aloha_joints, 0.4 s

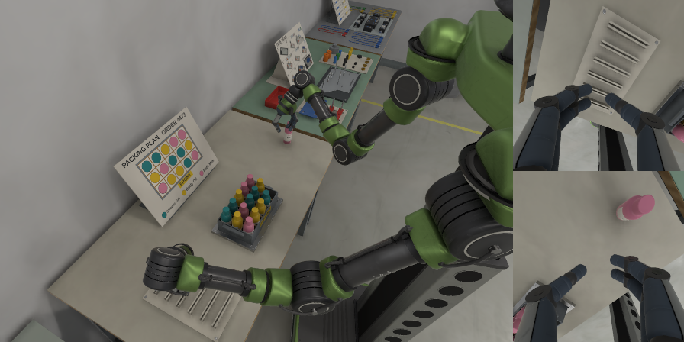R joints 50 17 101 42 -107 113, 442 -537 169, -1 0 -100, -83 -56 1, 34, tips 0 -26 145, 12 25 147, -12 25 147. L joints 10 31 79 43 -109 98, 639 242 171, 0 0 -100, 6 -100 0, 19, tips 0 19 145, 12 -17 147, -12 -18 147. Torso joints 694. Base. Camera 411 588 1018, 9 -70 -71, -98 -17 4
[0.169, 0.539, 1.382, 0.748, -1.902, 1.717, 0.15, 0.000, 0.019, 0.145, 0.012, -0.017, 0.147, -0.012, -0.018, 0.147, 0.865, 0.297, 1.758, 0.725, -1.873, 1.974, 0.27, 0.000, -0.026, 0.145, 0.012, 0.025, 0.147, -0.012, 0.025, 0.147, 0.694, 0.000, 0.000, 0.000]

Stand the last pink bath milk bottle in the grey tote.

[0.169, 0.539, 1.381, 0.748, -1.902, 1.717, 0.15, 0.000, 0.019, 0.145, 0.012, -0.017, 0.147, -0.012, -0.017, 0.147, 1.016, 0.461, 1.472, 0.733, -1.865, 1.776, 0.27, 0.000, -0.025, 0.145, 0.012, 0.025, 0.146, -0.012, 0.025, 0.147, 0.694, 0.000, 0.000, 0.000]
